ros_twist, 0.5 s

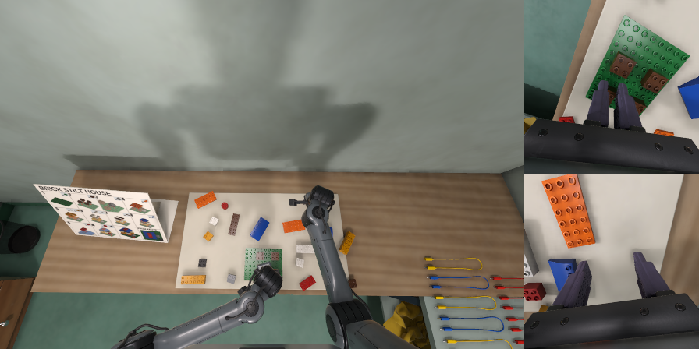R 408 -203 871, 0 0 -100, 99 17 0, 61. L 153 -17 884, 0 0 -100, 97 26 0, 14. Base. Head 0 68. Camera 217 0 1765, 37 0 -93, 0 -100 0

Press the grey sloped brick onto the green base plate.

right_twist: {linear: {x: 0.000, y: 0.000, z: 0.000}, angular: {x: 0.00, y: 0.00, z: 0.00}}
right_gripper: {position: 0.061}
left_twist: {linear: {x: -0.024, y: 0.182, z: -0.014}, angular: {x: -0.01, y: -0.01, z: 1.37}}
left_gripper: {position: 0.046}
cmd_vel: {linear: {x: 0.000, y: 0.000}, angular: {z: 0.000}}
head: {pan: 0.00, tilt: 0.00}
